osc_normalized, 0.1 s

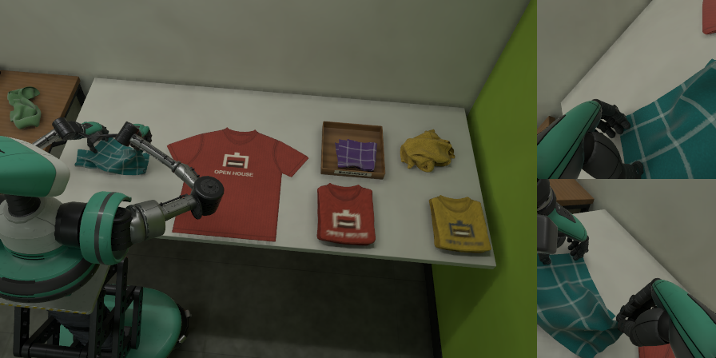R 507 -109 912, 0 1 -100, 98 18 0, 0, tips 15 44 124, 22 53 126, 4 49 125, -13 47 121, -28 49 109. L 571 76 822, 0 0 -100, -96 29 0, 51, tips 15 -14 124, 20 -80 125, 4 -80 125, -12 -80 122, -28 -81 109. Base. Camera -512 -664 2262, 57 4 -82, 10 -99 2

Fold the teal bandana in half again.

[0.000, 0.000, 0.000, 0.000, 0.000, 0.000, 1.00, 0.000, 0.000, 0.000, 0.000, 0.000, 0.000, 0.000, 0.000, 0.000, 0.000, 0.000, 0.000, 0.000, 0.000, 0.000, 0.008, 0.001, 0.010, 0.000, 0.001, -0.015, -0.06, 0.000, 0.000, 0.000, 0.000, 0.000, 0.000, 0.000, 0.000, 0.000, 0.000, 0.000, 0.000, 0.000, 0.000, 0.000, 0.000, 0.000, 0.000]
